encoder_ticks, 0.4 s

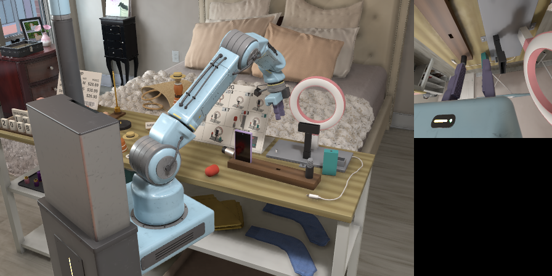R joints 6 47 26 75 -58 76 81, 683 42 200, 8 -23 -97, 95 30 0, 33. Torso joints 482. Base. Camera -589 -909 827, 62 66 -42, 72 -69 -2
2116,2586,2344,2898,1384,2915,2966,33,482,0,0,2048

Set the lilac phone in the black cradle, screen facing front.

2035,2492,2339,3109,1370,2852,3195,36,481,0,0,2048
